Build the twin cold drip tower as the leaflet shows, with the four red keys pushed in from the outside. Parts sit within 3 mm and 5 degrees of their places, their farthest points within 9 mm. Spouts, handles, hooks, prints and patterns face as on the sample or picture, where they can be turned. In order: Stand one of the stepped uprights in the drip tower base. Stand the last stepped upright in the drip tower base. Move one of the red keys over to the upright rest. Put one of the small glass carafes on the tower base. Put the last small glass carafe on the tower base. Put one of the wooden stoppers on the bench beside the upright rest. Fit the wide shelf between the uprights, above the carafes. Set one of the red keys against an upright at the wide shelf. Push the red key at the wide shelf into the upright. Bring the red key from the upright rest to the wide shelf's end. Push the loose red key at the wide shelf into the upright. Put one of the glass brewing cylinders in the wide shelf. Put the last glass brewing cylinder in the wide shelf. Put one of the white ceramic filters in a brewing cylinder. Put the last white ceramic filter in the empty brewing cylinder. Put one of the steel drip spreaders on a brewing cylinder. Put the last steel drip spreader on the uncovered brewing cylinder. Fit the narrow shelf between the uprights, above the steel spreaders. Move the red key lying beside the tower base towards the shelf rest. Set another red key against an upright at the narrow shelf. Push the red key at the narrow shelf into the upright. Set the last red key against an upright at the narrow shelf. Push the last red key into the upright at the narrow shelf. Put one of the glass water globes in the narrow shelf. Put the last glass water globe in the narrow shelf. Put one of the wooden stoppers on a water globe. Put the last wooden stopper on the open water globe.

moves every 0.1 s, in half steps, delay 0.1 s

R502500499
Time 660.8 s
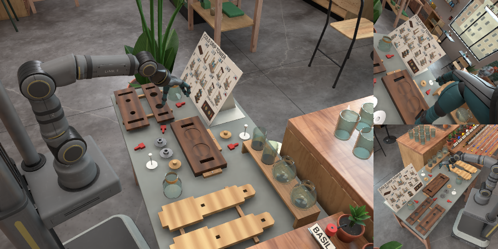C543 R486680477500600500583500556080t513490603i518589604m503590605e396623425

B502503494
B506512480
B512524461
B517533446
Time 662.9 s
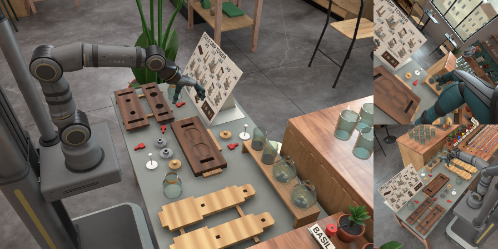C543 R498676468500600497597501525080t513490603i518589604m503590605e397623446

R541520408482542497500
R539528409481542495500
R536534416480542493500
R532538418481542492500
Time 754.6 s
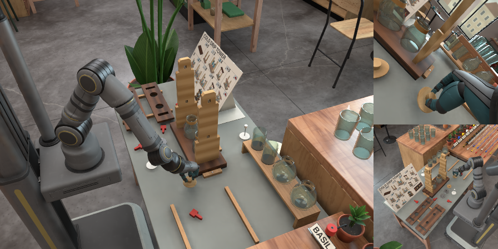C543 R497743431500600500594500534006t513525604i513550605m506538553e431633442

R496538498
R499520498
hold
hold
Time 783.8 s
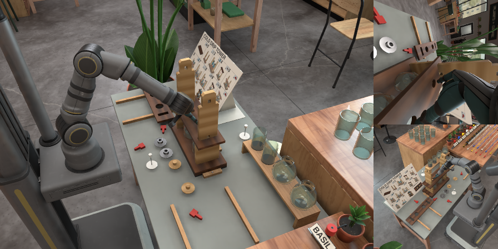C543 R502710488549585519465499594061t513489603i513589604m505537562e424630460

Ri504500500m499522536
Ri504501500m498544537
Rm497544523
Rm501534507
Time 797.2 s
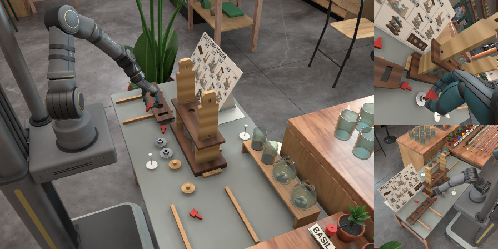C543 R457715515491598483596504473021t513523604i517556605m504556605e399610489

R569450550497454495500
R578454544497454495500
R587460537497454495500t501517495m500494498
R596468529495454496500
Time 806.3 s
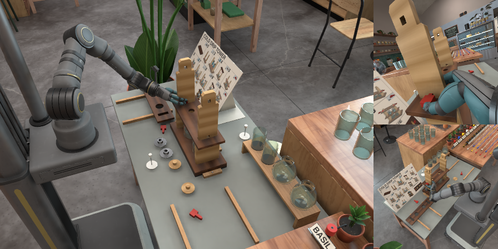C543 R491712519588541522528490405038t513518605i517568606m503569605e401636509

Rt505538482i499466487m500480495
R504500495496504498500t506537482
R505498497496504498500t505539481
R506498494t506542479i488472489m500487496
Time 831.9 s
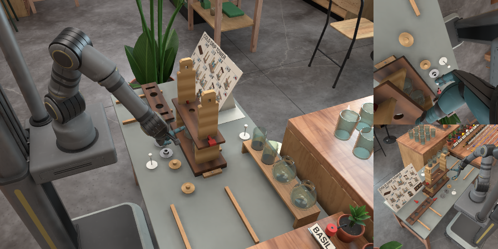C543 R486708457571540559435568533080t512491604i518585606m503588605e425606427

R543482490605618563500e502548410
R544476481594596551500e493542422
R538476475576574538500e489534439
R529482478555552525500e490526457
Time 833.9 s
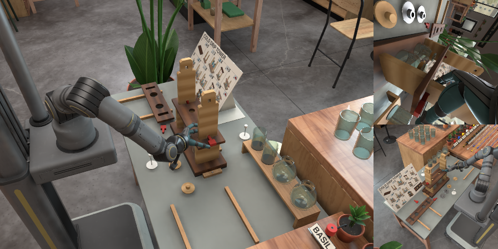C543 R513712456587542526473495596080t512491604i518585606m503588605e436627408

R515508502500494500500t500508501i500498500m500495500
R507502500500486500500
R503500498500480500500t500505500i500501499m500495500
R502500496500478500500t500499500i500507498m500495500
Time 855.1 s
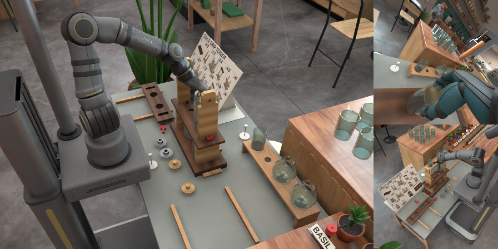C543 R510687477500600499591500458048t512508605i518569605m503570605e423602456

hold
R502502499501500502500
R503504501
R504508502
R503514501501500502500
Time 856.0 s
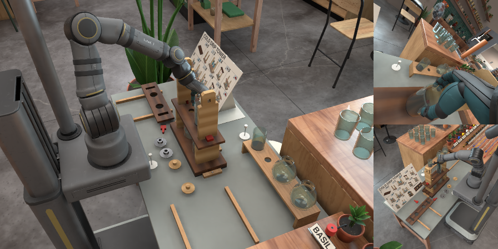C543 R510691478499600500591501458048t512508605i518569605m503570605e424603458

R502518499
R501516497
R502514499
R502512499
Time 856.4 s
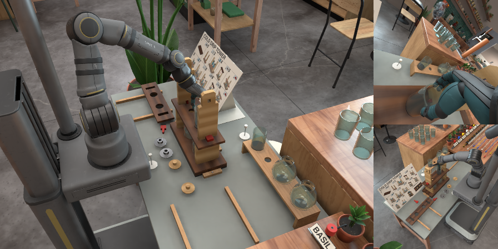C543 R510695478499600500591501458048t512508605i518569605m503570605e425604461

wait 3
R502502499t500512499i500493499m501495499
Rt500499500i500499500m500499500
Ri500501500m500501500
Rt500499500i500502500m500502500
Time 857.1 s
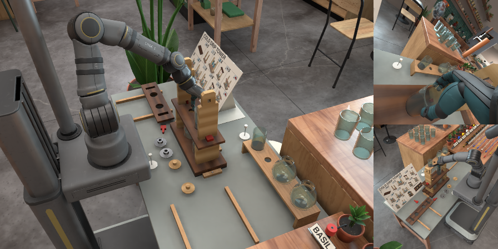C543 R510696478499600500591501458050t512507605i518569605m503570605e425605462

Rt500499500i500503500m500503500
Rt500498500i500503500m500503500
Rt501493500i500507500m500507500
Rt501494500
Rt501496500
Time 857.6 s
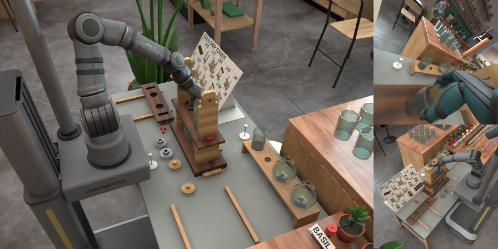C543 R510696478499600500591501458064t513500605i518577605m503577605e425605462

Rt500499500m501501500
R501494497
R501486497
R507470500500496500500t500497500i500505500m500504500
R516452504500488500500
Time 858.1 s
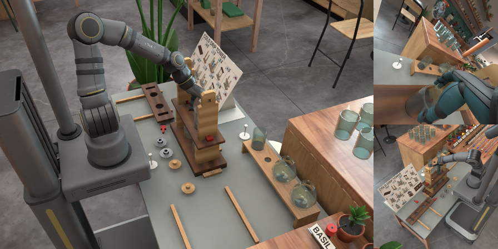C543 R510695478499600500591501458066t513499605i518578605m504579605e425605461

R539444511500478500500i500503500
R566448517500468500500
R589460521499462498500
R602472523501458497500
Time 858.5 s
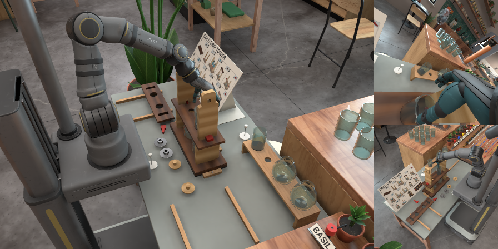C543 R515687479498600500595501468073t513496605i518583605m504582605e428602456

R605482519501456497500
R602492514501454497500
R598498509499454498500
R592504506500454500500
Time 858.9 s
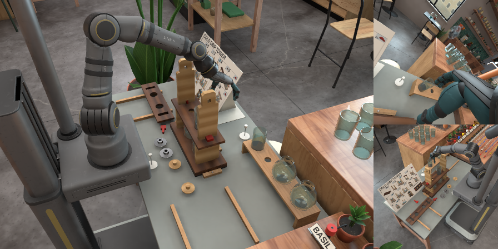C543 R532683483499600499600500493073t513496605i518583605m504582605e440603456

R584508501500454500500
R580514497502454499500
R574520491502454499500
R571524486503454501500
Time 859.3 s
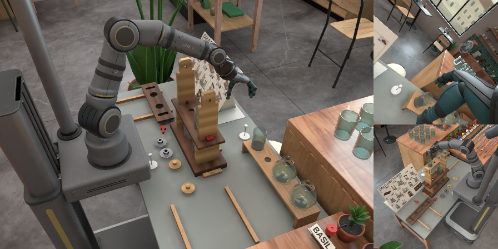C543 R549685483500600498597501523073t513496605i518583605m503582605e458607452

R566528482503454501500
R561534477503454501500
R554540473503454501500
R548548467503454501500
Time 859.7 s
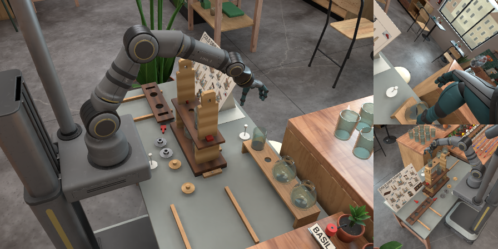C543 R559689481500600499589501545073t513496605i518583605m503582605e468611446

R538556463503454501500
R530566464502456499500
R520574467502460499500
R512580477502472499500
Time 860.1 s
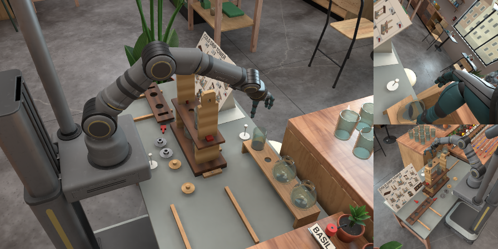C543 R566699475499600500572501570073t513496605i518583605m503582605e482622435

R505572485500482500500
R501556495
R499534498
hold
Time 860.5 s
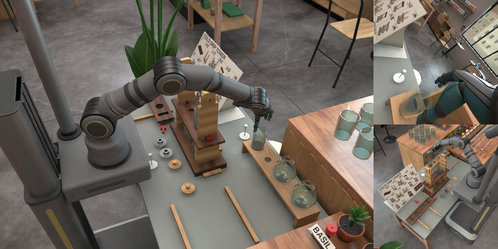C543 R567711472500600500564501577073t513496605i518583605m503582605e487628432

hold
R500500500
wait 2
R500508500
R500516500
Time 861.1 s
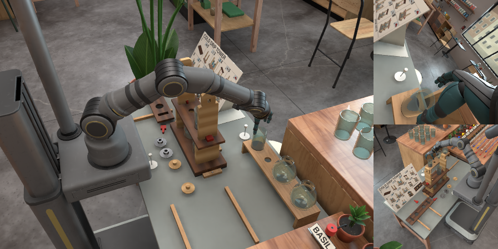C543 R567712472500600500564501577073t513496605i518583605m503582605e487628432

R500528500502500499500
R500534500
R499536498
R499528498
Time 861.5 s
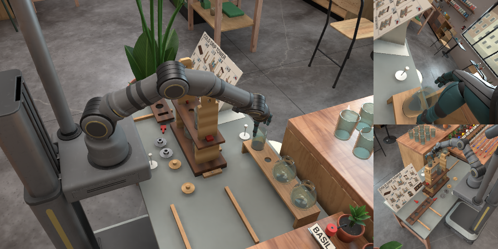C543 R567716472500600500564500577073t513496605i518583605m503582605e488630431

R499518498
hold
hold
Rt500502500i500497500m500497500
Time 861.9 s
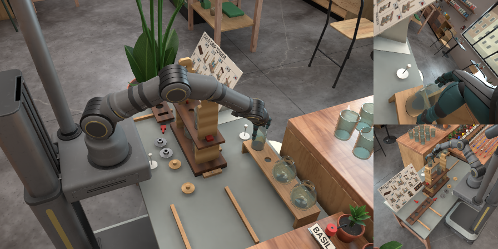C543 R567720472500600500564500577073t513496605i518583605m503582605e489632431

Rt500508500i500491500m500491500
Rt500511500i500488500m500488500
Rt500510500i500488500m500488500
Rt500510500i500494500m500490500
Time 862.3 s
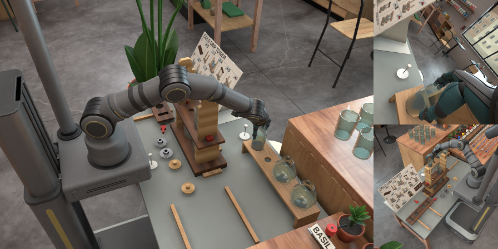C543 R567720472500600500564500577055t513505605i518573605m504573605e489632431

Rt500499500i500499500m499500500
Rt500507500i500496500m500499500
Rt501516499i500490499m500496499
Rt501523497i500486498m501493498
hold
R502496499t501523497i499485498m500492499
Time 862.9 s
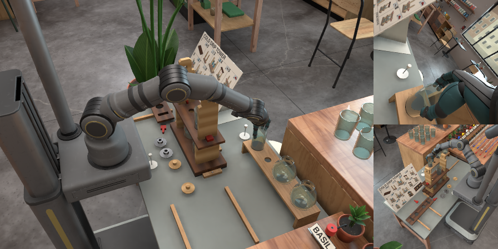C543 R567720472500600500564500577049t513508605i518569605m503570605e489632431

R502488499
R500478500
R500462500
R498450501
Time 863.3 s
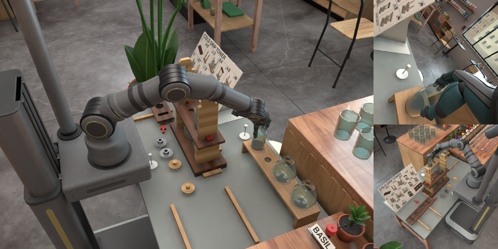C543 R567718472500600500564500577049t513508605i518569605m503570605e488631431

R493430504500496500500
R485414509501490502500
R467398522502480503500
R448392534505472504500
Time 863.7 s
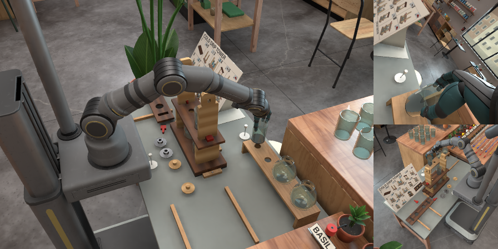C543 R566707473500600500561500579049t513508605i518569605m503569605e484624431

R428396543506466506500
R415406549506464506500
R404416553506464506500
R396426553505464504500
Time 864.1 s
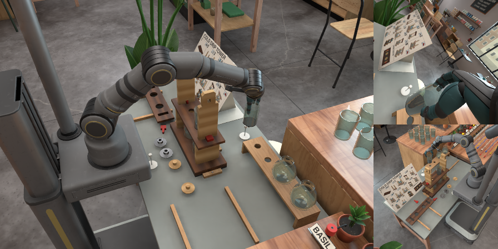C543 R554690481497600503545499589049t513508605i518569605m503569605e476614431

R389434552504468502500
R384444551503474501500
R376454551499480498500
R374462550498484497500
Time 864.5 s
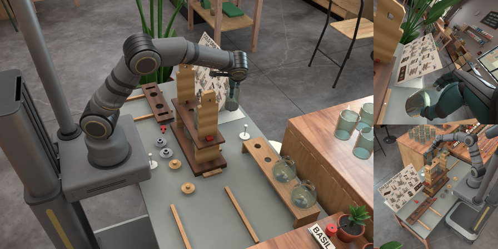C543 R538680489496600504530497595049t513508605i518569605m503569605e467608431

R370474547495488496500
R371488545495490496500
R378512538495490496500
R390534531496490498500
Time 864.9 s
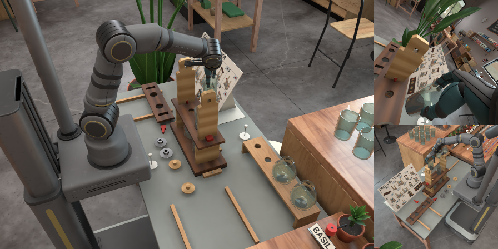C543 R513675498499600502521499598049t513508605i518569605m503569605e447599433

R425552519497492499500
R457560510500494500500
R485552502500496500500
R497540499
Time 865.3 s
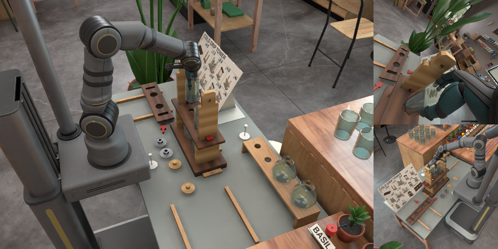C543 R500682501500600500517500598049t513508605i518569605m503569605e444598434

R502522499
R502510499
hold
hold
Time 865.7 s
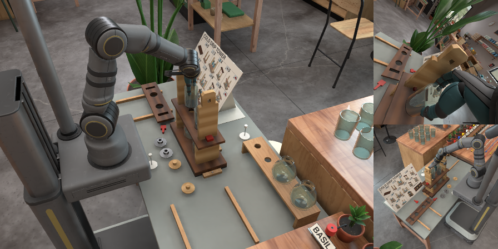C543 R500688502500600500516500599049t513508605i518569605m503569605e447599434

hold
R500502500499500498500
R501508502498500497500
R501516502
R502524499
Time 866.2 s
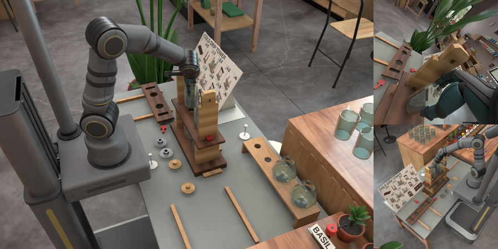C543 R500688502501600500516500599049t513508605i518569605m503569605e447599434

R502526499
R502526499
R500520500
R500518500
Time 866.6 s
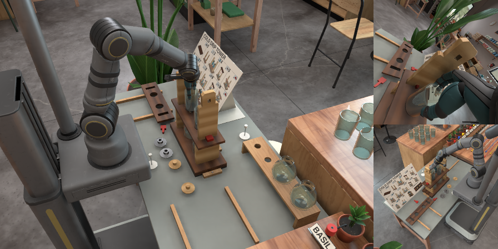C543 R500692502501600499516501599049t513508605i518569605m503569605e450599434

R499514498
R502512499
hold
hold
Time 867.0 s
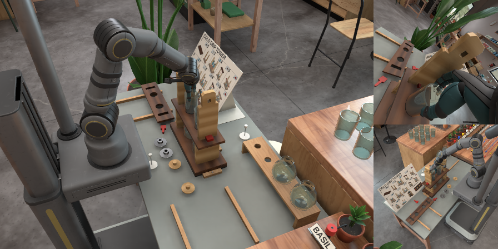C543 R500695502501600499516501599049t513508605i518569605m503569605e452600434

hold
Rt501517498i499489499m501494499
Rt500506500i500496500m500498500
Rt500499500i500501500m500501500
Rt500499500i500501500m500501500
Rt500499500i500502500m500502500
Rt500498500i500502500m500503500
Rt500495500i500507500m500507500
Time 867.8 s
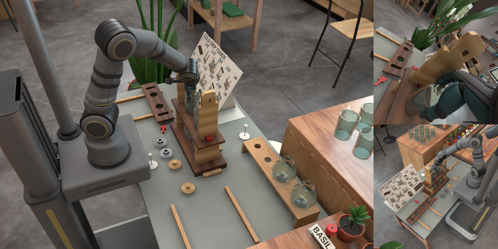C543 R500696502501600499516501599054t512505605i518571605m503571605e453600434

Rt500494500i500507500m500507500
Rt500496500
Rt500499500
hold
R501492497
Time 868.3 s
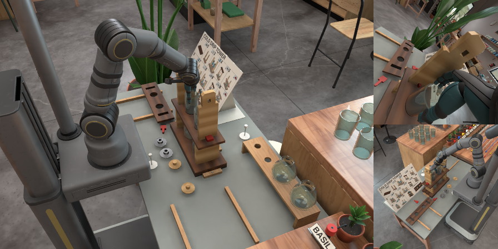C543 R500696502501600499516501599066t512500605i518578605m503579605e453600434

R501482497
R502460499
R500440500
R500414500
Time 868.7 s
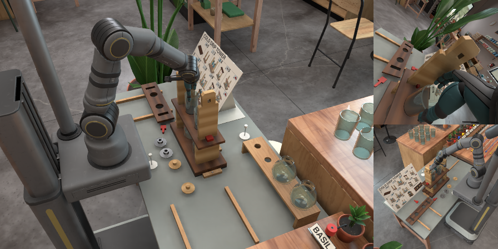C543 R500692502501600499516501599066t512500605i518579605m503579605e450600434

R500398500
R500386500
R500386500
R500396500
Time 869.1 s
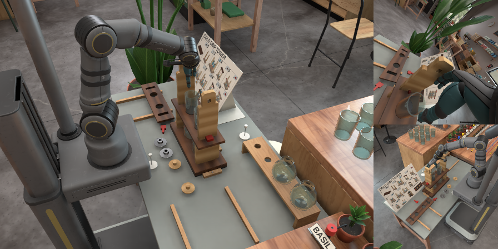C543 R500675502502600499516501599066t512500605i518579605m503579605e440597434

R502414499
R502438499
R502458499
hold
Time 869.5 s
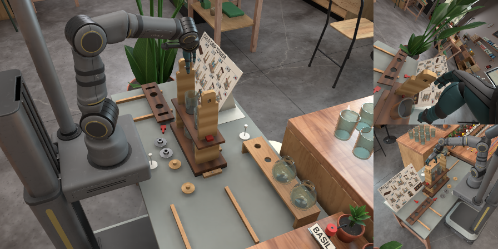C543 R500660502502600499516501599066t512500605i518579605m503579605e434596434

R502490499
hold
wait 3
Rt500499500i499502500m500495499
Rt501496500i498505500m501477492
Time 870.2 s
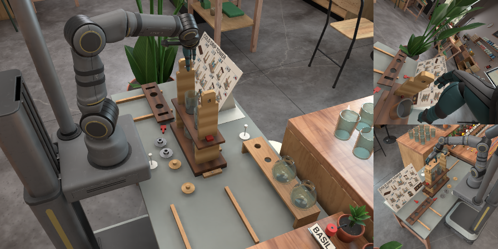C543 R500659502501600499516501599066t512500605i518579605m503579605e434596434

Rt500492499i496508499m501465477
Rt500491499i496508499m502466466
Rm503480467
hold
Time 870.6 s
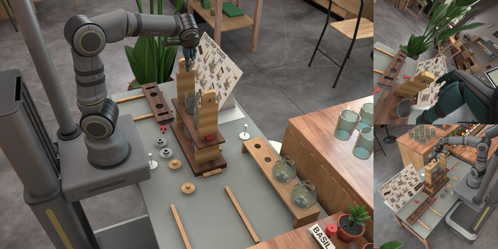C543 R500659502501600499516501599060t512493604i514587604m504544584e434596434

Rm500498491
Rt500499500m500500496
hold
hold
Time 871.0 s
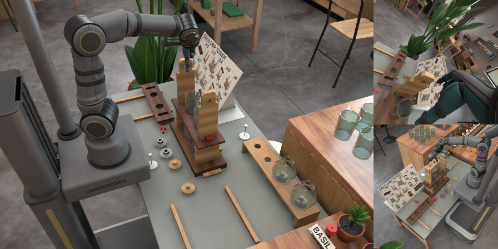C543 R500659502501600499516501599060t512489603i513587604m505537563e434596434

R507492500500504500500t500503501i499497501
R515482502500508500500t500508501i499492501
R535474507500518500500t500513501i500488501
R557474510500526500500t500512500i500489500
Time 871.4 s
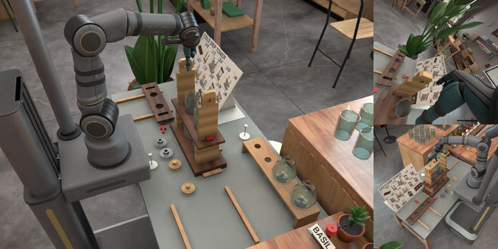C543 R501657502501600499519501598052t513495604i512581606m506537562e434596434

R581488515500536500500t500511500i500491500
R598506516499542498500t500512500i500490500
R603524516499546498500t500513500i500490500
R599536513498546497500t500504500i500499500
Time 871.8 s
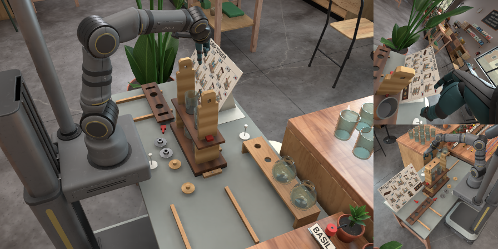C543 R517656505501600498542502591027t513511605i512566606m506537562e445598435

R592546510500548496500t501511499i501492499m500500498
R586554507500548496500t500501500i500497500m499500500
R579560504500548496500t500499500m500500501
R574564503500548496500t500507499i501491498m500499500
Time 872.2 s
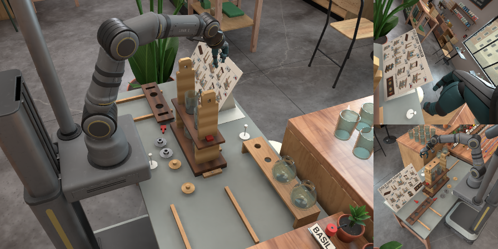C543 R532665506502600497566501575021t513516604i513562606m505537562e456602438

R568570501501548497500t500501500i500500499m500500501
R564572499501548497500i500502500
R560578495501548497500
R559580493501548497500t500498500
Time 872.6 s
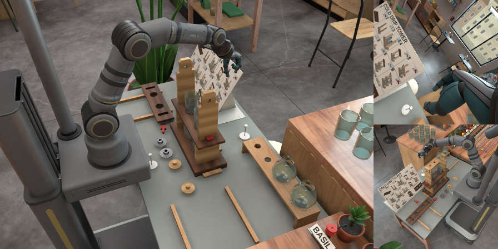C543 R542675507502600497582501557018t513518604i513561605m505537562e461605443

R553584492503548498500
R550588491503548498500
R545592489503548498500
R542596489502548499500
